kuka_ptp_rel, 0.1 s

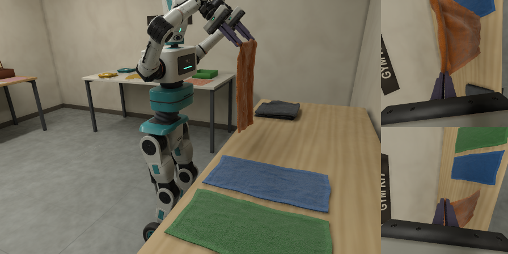R joints 134 33 -79 106 91 -98 -17, 467 -113 1347, 71 2 -70, -70 0 -72, 5. L joints 133 32 -79 105 -90 101 -16, 465 115 1348, 72 2 -70, -70 0 -72, 4. Torso joints 401. Base. Camera 847 -1324 1436, -43 83 -36, 89 45 -3

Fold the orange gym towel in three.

R: PTP_REL {A1 -0.18, A2 0.57, A3 0.39, A4 1.51, A5 1.05, A6 -0.11, A7 0.81}
R: GRIP(0.0)
L: PTP_REL {A1 1.45, A2 0.64, A3 -1.52, A4 1.34, A5 2.04, A6 -0.96, A7 0.83}
L: GRIP(0.0)
